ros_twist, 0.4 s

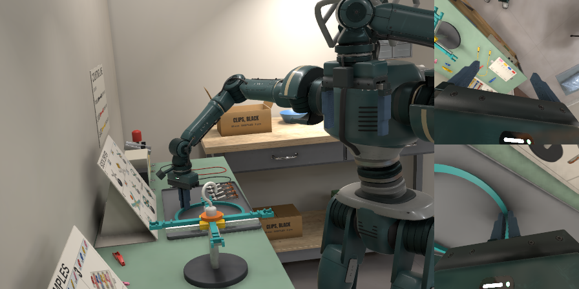R 285 -578 869, -1 -1 -100, 15 -99 1, 8. L 433 238 1272, 0 0 -100, 0 100 0, 110. Base. Camera 1218 805 1476, -60 -76 -23, -77 63 -7

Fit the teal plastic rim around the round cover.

right_twist: {linear: {x: 0.001, y: 0.005, z: 0.205}, angular: {x: 0.00, y: 0.00, z: 0.00}}
right_gripper: {position: 0.000}
left_twist: {linear: {x: 0.000, y: 0.000, z: 0.000}, angular: {x: 0.00, y: 0.00, z: 0.00}}
left_gripper: {position: 0.110}
cmd_vel: {linear: {x: 0.000, y: 0.000}, angular: {z: 0.000}}
